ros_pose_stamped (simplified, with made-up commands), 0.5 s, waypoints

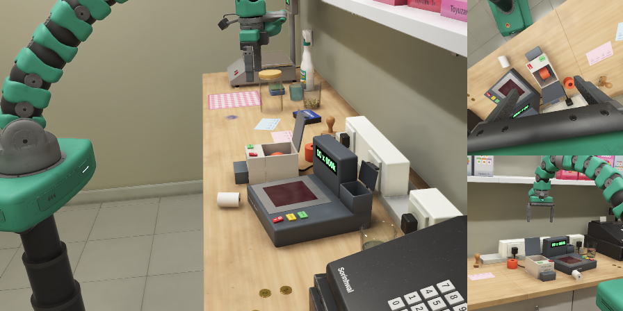R 584 308 312, 0 0 -100, 0 100 0, 110. Camera 846 -989 628, -23 89 -39, 97 22 -7
pose: {position: {x: 0.5843, y: 0.3080, z: 0.3119}, orientation: {x: 0.000, y: -1.000, z: 0.000, w: 0.001}}
gripper: {position: 0.1100}

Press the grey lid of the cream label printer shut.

pose: {position: {x: 0.6348, y: 0.3111, z: 0.2828}, orientation: {x: 0.036, y: -0.998, z: -0.008, w: -0.057}}
gripper: {position: 0.0840}
